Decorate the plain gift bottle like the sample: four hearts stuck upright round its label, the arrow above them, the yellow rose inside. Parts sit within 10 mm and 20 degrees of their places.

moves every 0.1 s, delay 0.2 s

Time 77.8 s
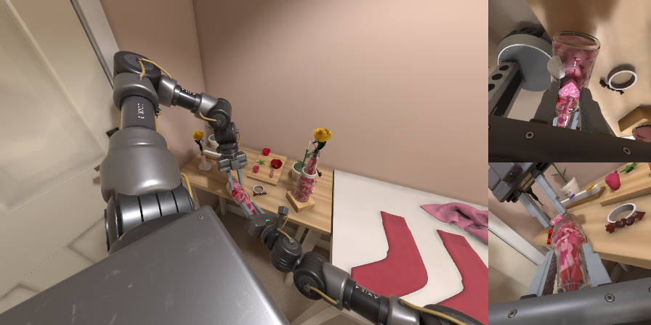C540 R502630345453516587583542537036e584600250 L491625363516594470591497542036e429526365 E554539

L500495500504498503500
L499492501508496506500
L499493503512494508500
L499497504512494508500
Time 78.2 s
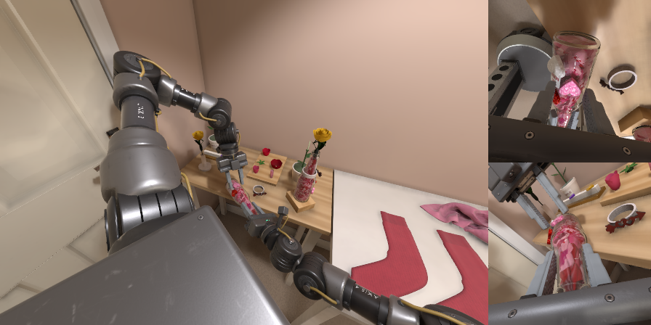C540 R502630345453516587583542537036e585600250 L491624363515595473590498543038e430523365 E554539

L499500503508496506500
hold
hold
L499500500500500500471
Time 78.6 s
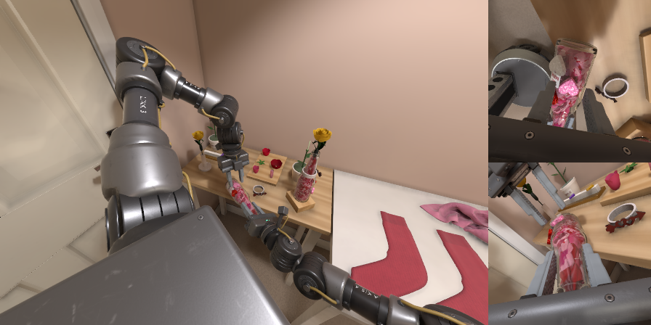C540 R502630345453516587583542537036e584600250 L491623365507599486587500549038e435519365 E554539

hold
hold
hold
hold
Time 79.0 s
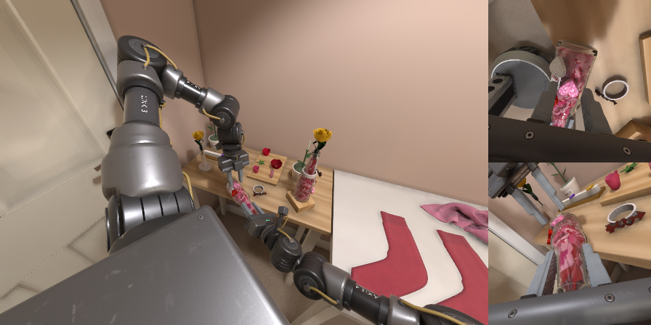C540 R502630345453516587583542537036e585600250 L490623365507599487587501549026e435519365 E554539

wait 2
L501501499
L501503499
L500504499
L500503500
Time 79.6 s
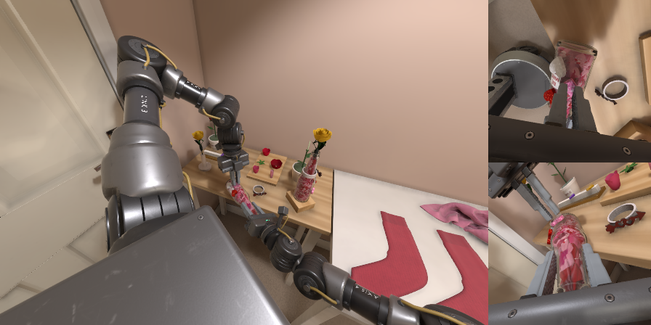C540 R502630345453516587583542537036e584600250 L491623365507599487587501549009e435519365 E554539

L500502500
hold
L500502499
L500503499
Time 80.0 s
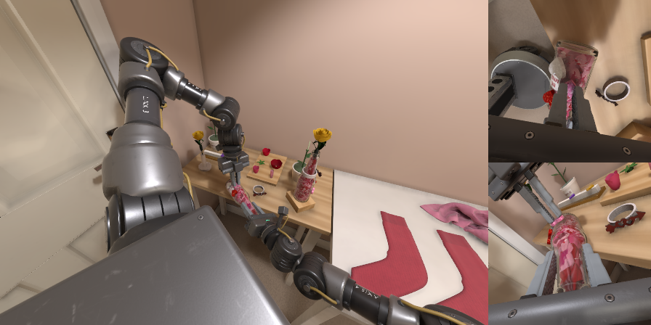C540 R502630345453516587583542537036e584600250 L491624365507599487587501549009e436519365 E554539

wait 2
L500498500
L500494501499500500537
L500494501
L500496500
hold
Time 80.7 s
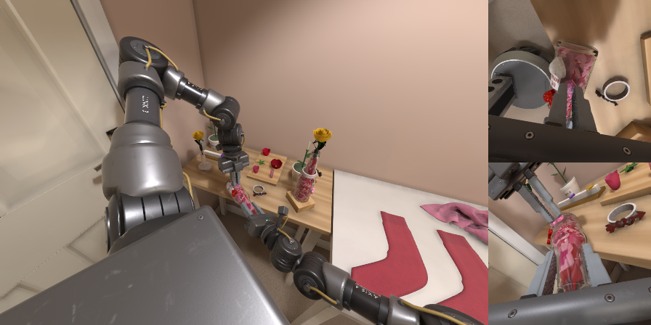C540 R502630345453516587583542537036e584600250 L491624365507599487587501549009e435519365 E554539

hold
hold
hold
L503503499
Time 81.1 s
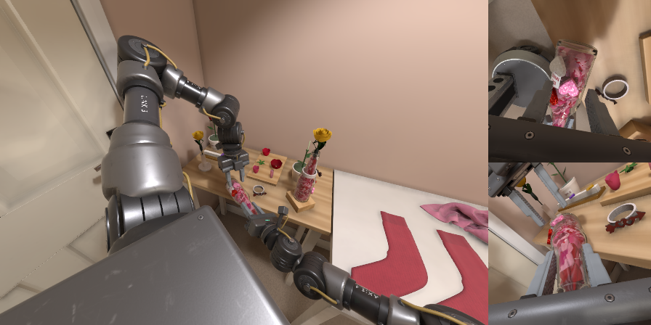C540 R502630345453516587583542537036e585600250 L491623365507599486587501549046e435519365 E554539

L505506498
L505508498
L502507498
L500504499
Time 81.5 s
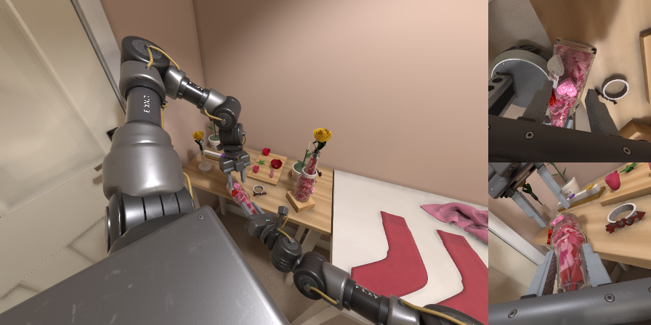C540 R502630345453516587583542537036e585600250 L492624364507599486587501549046e436519365 E554539

hold
L500500500
L500500500500500500497
L500500500500500500496
hold
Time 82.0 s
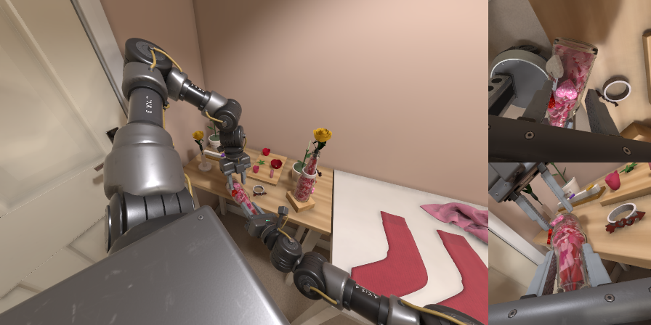C540 R502630345453516587583542537036e585600250 L492626364507599486587501549046e438520366 E554539

L500500499501500500497
hold
L501499500500500500497
L501499500
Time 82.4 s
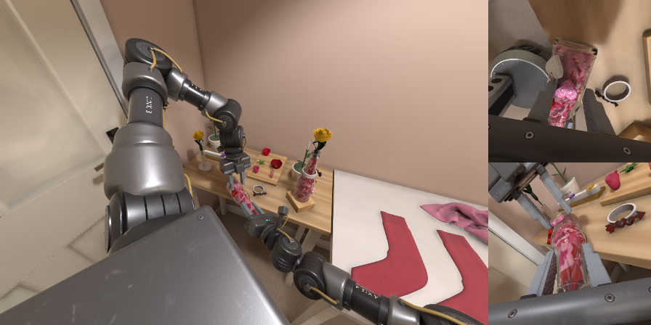C540 R502630345453516587583542537036e584600250 L492626364507599487587501549039e437520366 E554539

L501499500500500500497
hold
hold
L500500500500500500497
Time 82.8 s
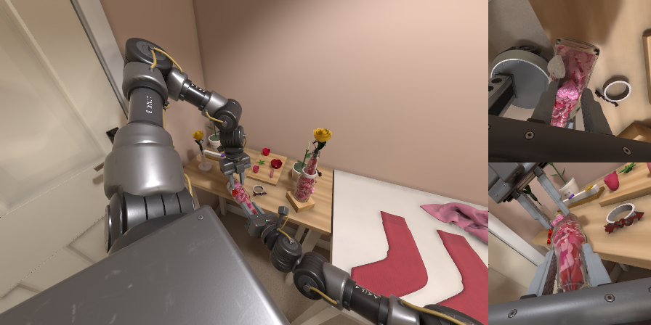C540 R502630345453516587583543537036e584601250 L492626364506599486587501549033e438520366 E554539

hold
L500500500500500500497
hold
hold
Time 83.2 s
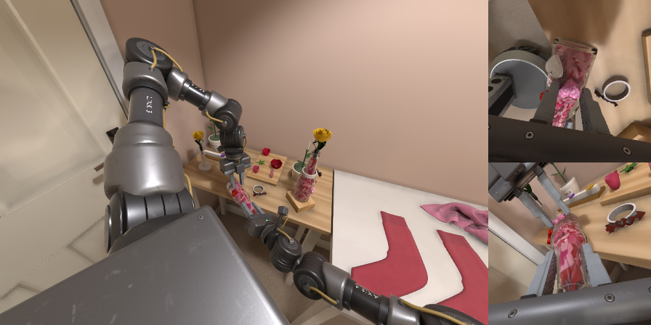C540 R502630345453516587583542537036e584600250 L492626364507599487587501549030e438520366 E554539

hold
L499496500500500500497
L499493500
L498490499
L496490499
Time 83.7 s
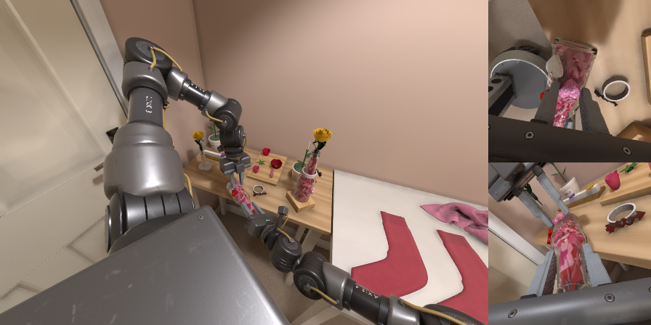C540 R502630345453516587583542537036e584600250 L492625364507599487587501549028e438520366 E554539

L497492499
L498497499
hold
hold
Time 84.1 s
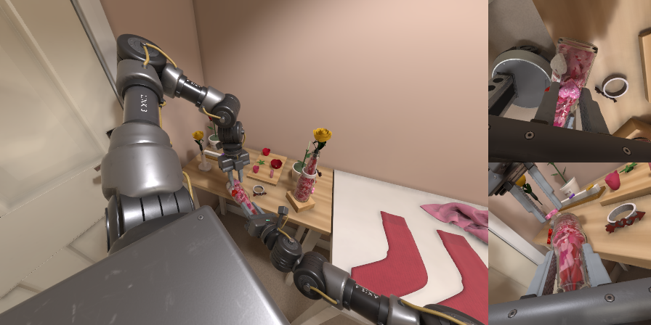C540 R502630345453516587583542537036e585600250 L491622364507599487587501549028e435518365 E554539

hold
L501501498500504499500
L501504497500508499500
L501506497500507499500
L501507498
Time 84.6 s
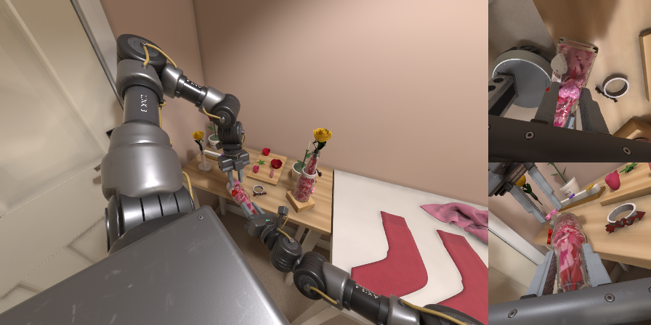C540 R502630345453516587583542537036e585600250 L491622364507599486588501548028e435518365 E554539

L501506499
L500505499
hold
L500501500500500500510
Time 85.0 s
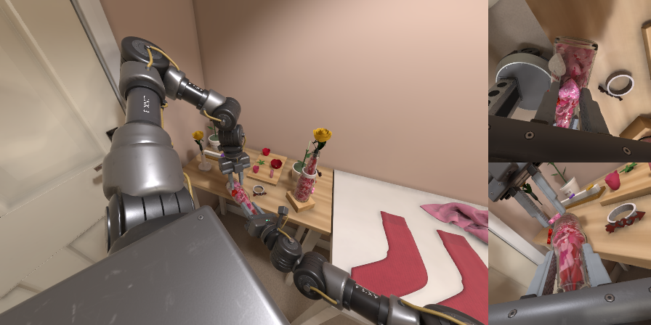C540 R502630345453516587583542537036e584600250 L491625363507599486591500542028e436519365 E554539

hold
hold
hold
L500499499
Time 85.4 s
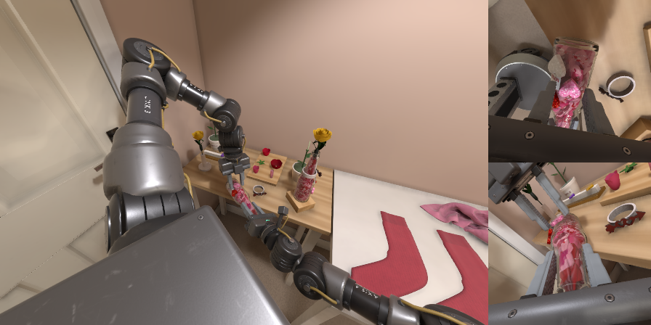C540 R502630345453516587583542537036e584600250 L491625363507599486591500542038e437520366 E554539

L500495500500498500500
L499492501500496500500
L498492503500495500500
L497496504500495501500
hold
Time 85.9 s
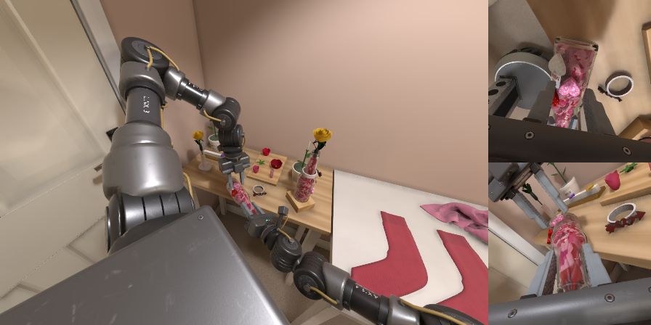C540 R502630345453516587583542537036e584600250 L491624363507599486590500544038e436519365 E554539

L500500502
L501500501500499500500
L500500500500499500471
hold
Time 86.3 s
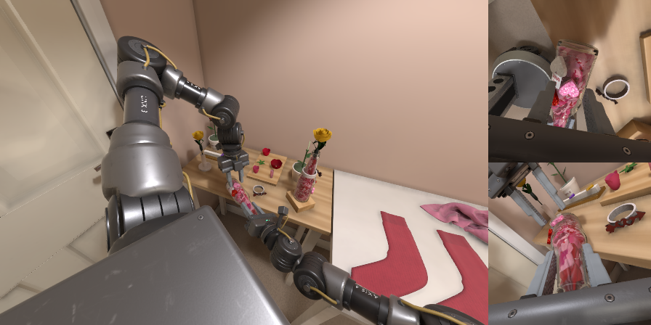C540 R502630345453516587583542537036e584600250 L490623365507599486588501548038e435519365 E554539

hold
hold
hold
hold
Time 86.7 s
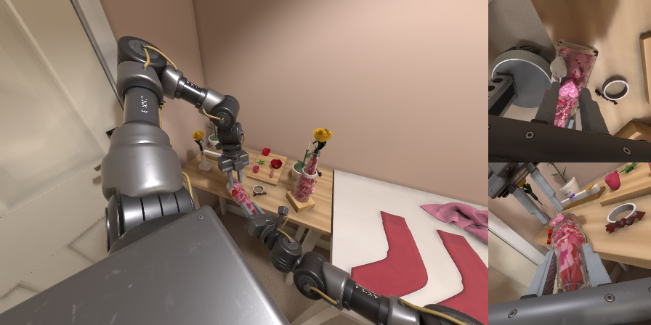C540 R502630345453516587583542537036e585600250 L490623365507599486587501549021e435519365 E554539

hold
L501501500
L501503499
L500504499
L500503499
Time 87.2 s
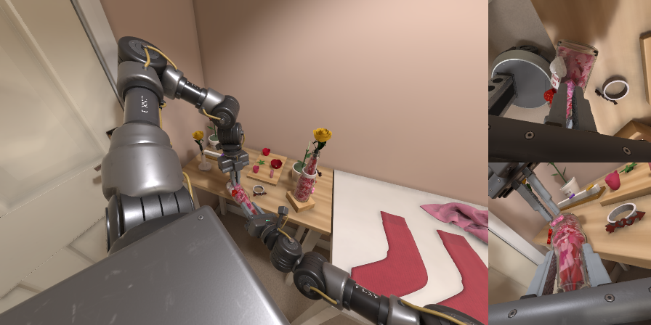C540 R502630345453516587583542537036e585600250 L491623365507599486587501549009e435519365 E554539

L500502500
L500502500
L500503499
hold
hold
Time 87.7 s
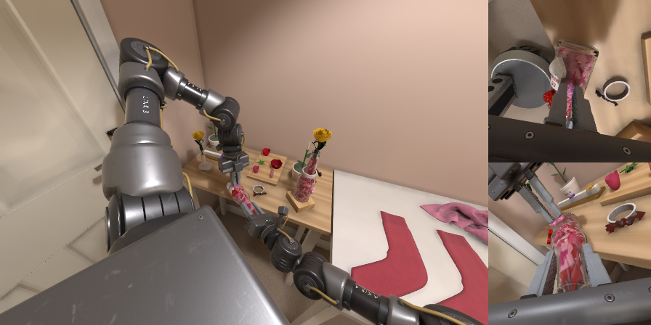C540 R502631345453516587583542537036e584601250 L491624365507599486587501549009e435520366 E554539

L500503500
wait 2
L500502500
L500501500
L500499500
L500498500
L500496500
L500494500500500500540
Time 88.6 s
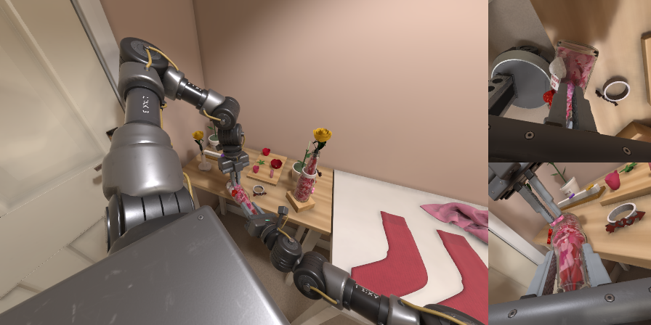C540 R502630345453516587583543537036e584600250 L491624365507599486587501549009e435520365 E554539

L500495500500500500540
L500498500500500500540
L500500500500500500540
L500500500500500500540
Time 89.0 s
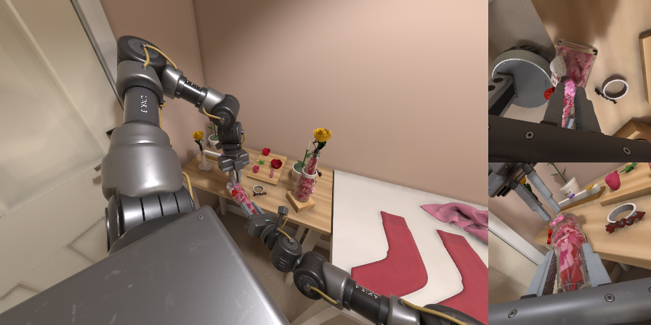C540 R502630345453516587583542537036e585600250 L491622365507599486587501549022e435519365 E554539

L500500500500500500531
hold
hold
L499500499
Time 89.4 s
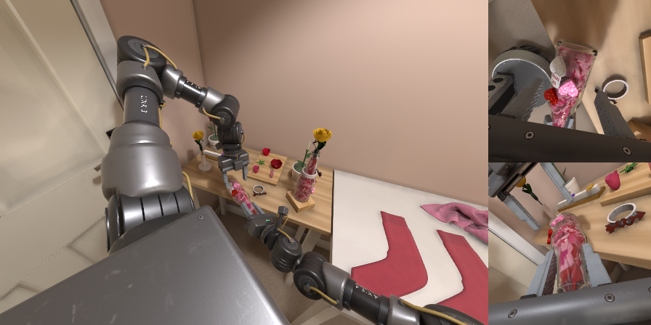C540 R502630345453516587583542537036e585600250 L491623365507599486587501549075e435519365 E554539

L493500493501500500500
R500499500500500501500 L489501489502501501500
R501499500498500504500 L492504490501501502500
R502499501496501508500 L500508497499501504500
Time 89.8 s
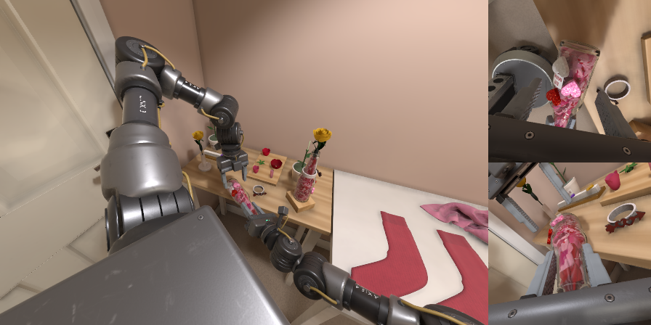C540 R502630345453516587582543537036e584600250 L489623363507599487587501549075e434519364 E554539

R504500502494502512500 L506509502498500505500
R505500502493503514500 L509508503497500506500
R505500502492503516500 L509505504497501506500
R504500502491504517500 L509504504496501507500
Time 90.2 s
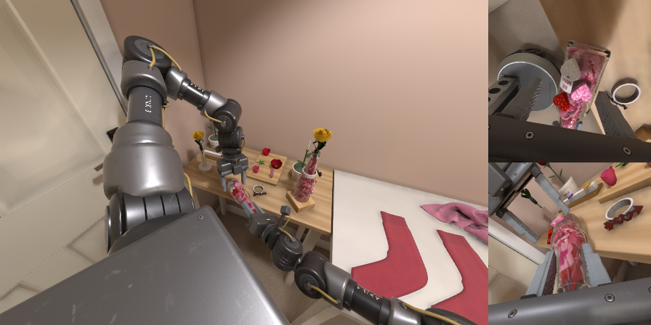C540 R502630346452516586577554533036e585602249 L489626362501599486587506548075e437519366 E554539

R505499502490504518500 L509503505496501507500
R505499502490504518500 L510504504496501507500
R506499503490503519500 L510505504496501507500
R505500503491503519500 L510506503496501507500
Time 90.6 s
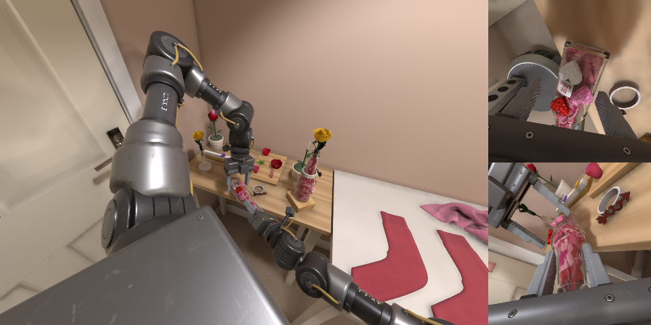C540 R504630346453516587564574521036e585606246 L492627364492598481587516547075e451517368 E554539

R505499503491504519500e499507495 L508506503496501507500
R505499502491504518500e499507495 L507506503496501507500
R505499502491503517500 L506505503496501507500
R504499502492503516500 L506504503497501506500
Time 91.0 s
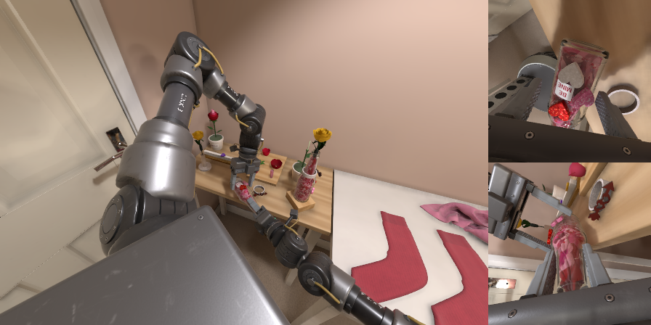C540 R506630348453516587544589508036e584609244 L496630365482595475586527544075e464517369 E554539

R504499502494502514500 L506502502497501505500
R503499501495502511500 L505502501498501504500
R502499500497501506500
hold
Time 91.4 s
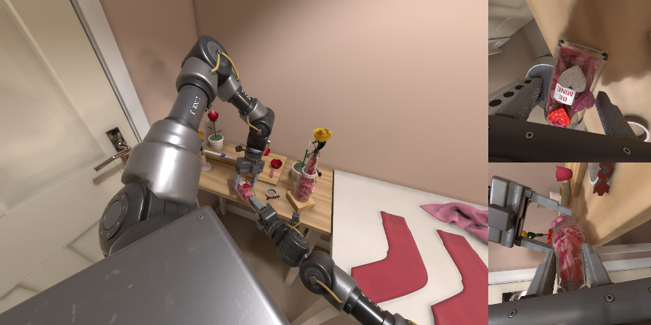C540 R508630349452516586526597497036e583612242 L498631366475592471584536541075e474519369 E554539

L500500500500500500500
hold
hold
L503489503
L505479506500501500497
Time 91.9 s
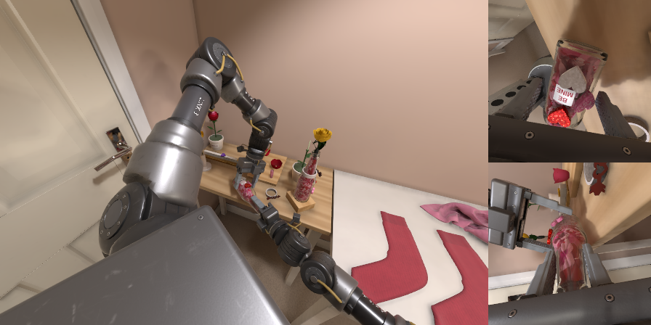C540 R508630348452516587522597494036e584613241 L499632367473592471583537541075e477520369 E554539

L509468511499507498500e497484493
L508466514498514495492e495484493
L506471520497527490500e490488495
R500499500500500501500 L501479525496537487495e489490496
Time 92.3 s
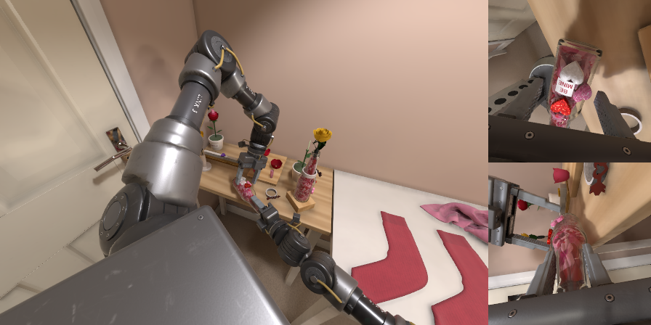C540 R508630348452516586522597494036e583613241 L501623370473592472586536536066e476514367 E554539

R501499501497501506500 L497488528495543485500
R503499502495502511500 L495492532496544485494
R504500502492503515500 L493497533497544486500e490497500
R505500502491504518500 L492499534497545487495e489502502
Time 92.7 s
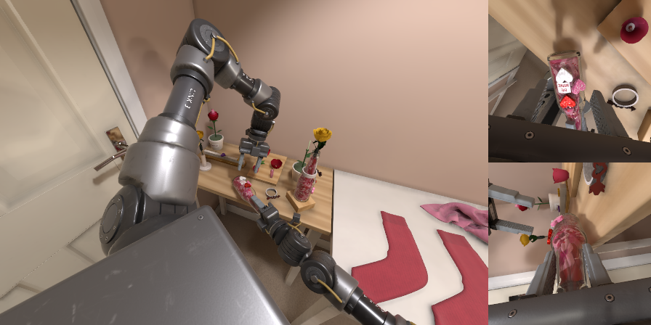C540 R508630349452516586520598493036e583613241 L502616378477595477597523496060e473511366 E554539

R506500503489504520500 L492502534497545488500
R506500503489504522500 L491504535498545488497
R506500503488504522500 L492506534499545488500
R506500503488504523500 L492507533500545489500
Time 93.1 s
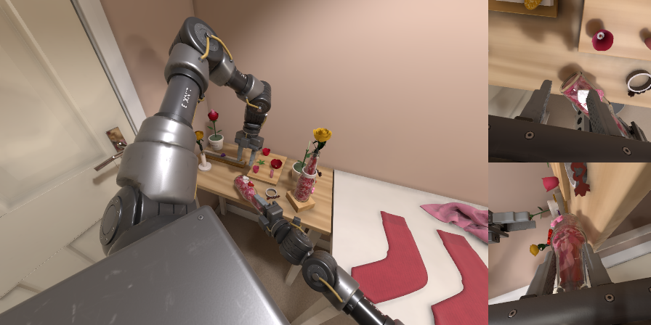C540 R510630350452516587497598480036e582616239 L499615391483597485581505441049e470511366 E554539

R506500503488504522500 L492508532501545490500
R506500503489504520500 L492509531501546490500
R505500503490504517500 L494510529502547490500
R504500502492503514500 L494509527502545491500
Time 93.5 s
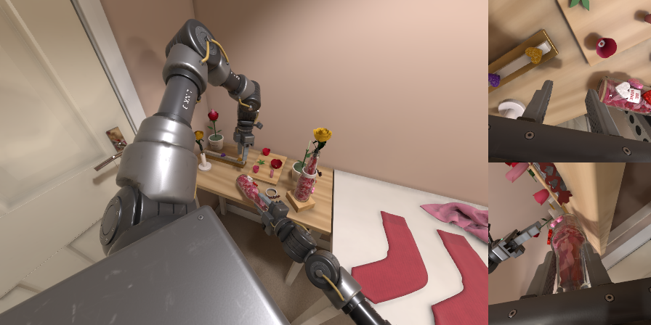C540 R512630351452515586467588466036e579620237 L496618404491599492534495406046e468512367 E554539

R502499501495502509500 L495507525503539492500
L496506521503531494500
L498504512502519496500
L499501504
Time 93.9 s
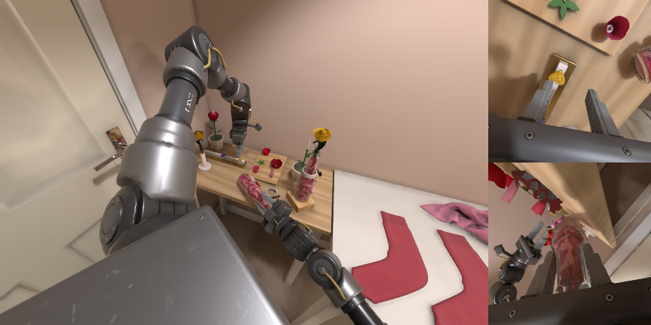C540 R514630352452516587450576459036e577622236 L493621415500600497475497403046e467514368 E554539

hold
L500499500501500500500
hold
hold
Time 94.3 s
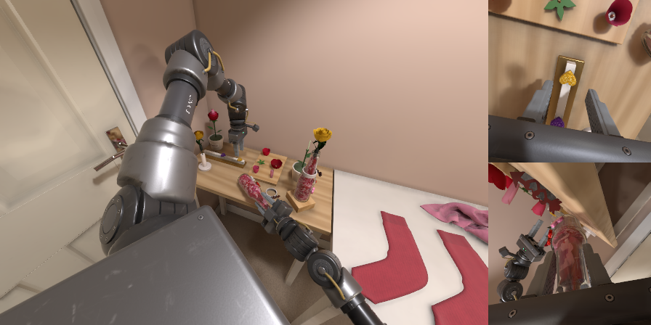C540 R514630352453516587449575458036e577622236 L492622418503600498459500409046e466516368 E554539

hold
L501509500
L501519500
L500526500
L500525500
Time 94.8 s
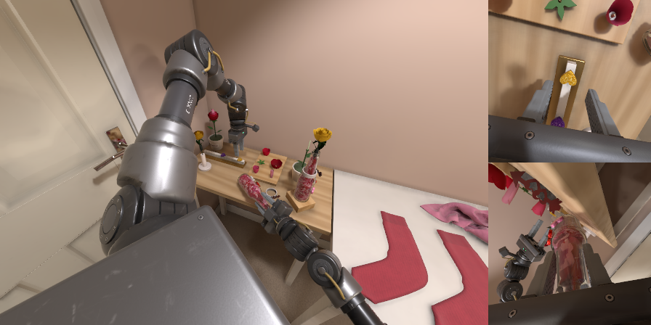C540 R514630352453516587449575458036e577622236 L493623418503600499459500409046e466516369 E554539

R500500500 L500519499500499500500
L501513499
L501506499
hold
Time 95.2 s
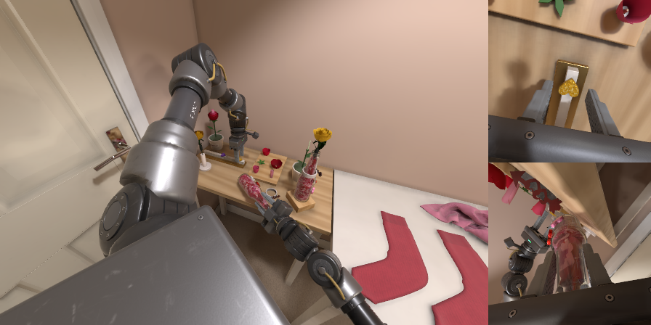C540 R514630352452516587449575458036e577622236 L493633418503600499460500409046e468522371 E554539

L500500500
L499500500500500500479
hold
hold
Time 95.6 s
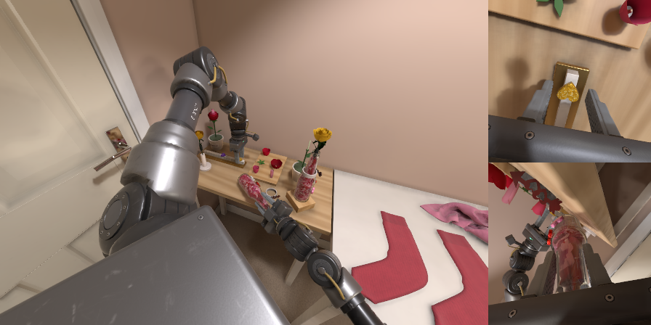C540 R514630352453516587449575459036e577622236 L493634418503600499460500408046e468523372 E554539

L500499499
hold
hold
hold
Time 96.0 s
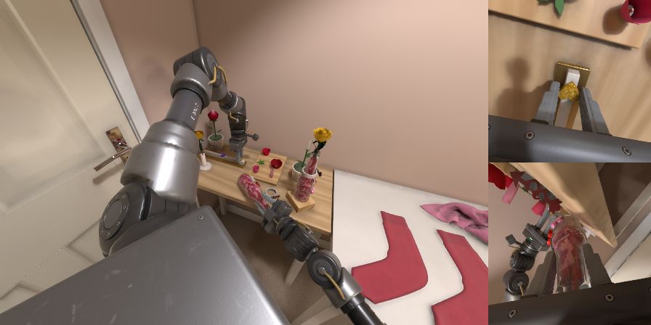C540 R514630352452516587449575459036e577622236 L493634418503600499460500408028e468523372 E554539

L500493500
L500485500500499500500
L501471498499492500500
L501461494499483501500
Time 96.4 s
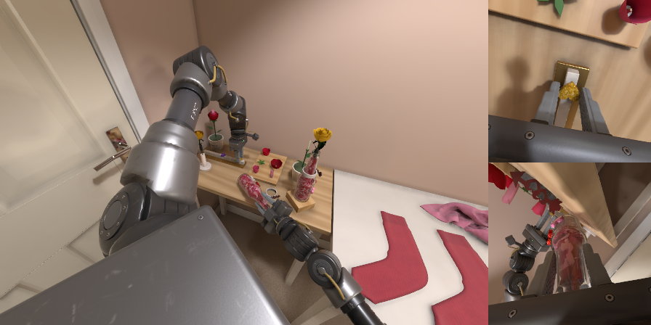C540 R514630352452516587449575459036e577622236 L493632418503600499460500408028e468522371 E554539

L502457488498471502500
L503462482498462503500e485479490
L505472475497457503500e482485492
L505481471497455502500e481490494
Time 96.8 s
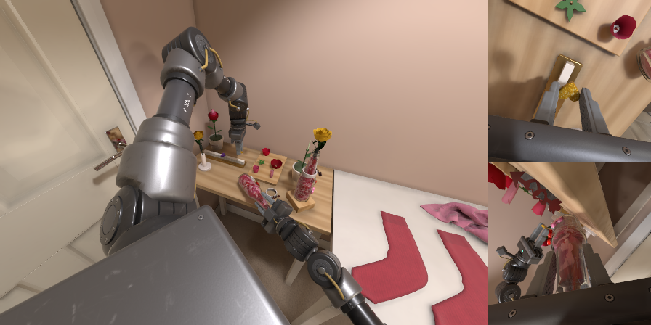C540 R514630352453516587449575459036e577622236 L493617414502600498493498400028e463513367 E554539

L505491467497455502500
L507497466498455503500
L507503464498455503500
L508506464497455502500
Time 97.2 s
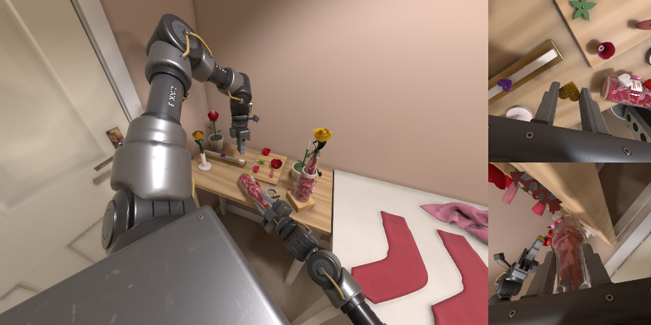C540 R514630352453516587449575459036e577622236 L495612404501600496544495410028e458510365 E554539

L508509464497455502500
L508510465497455502500
L508511466497454503500
L509509468497454502500
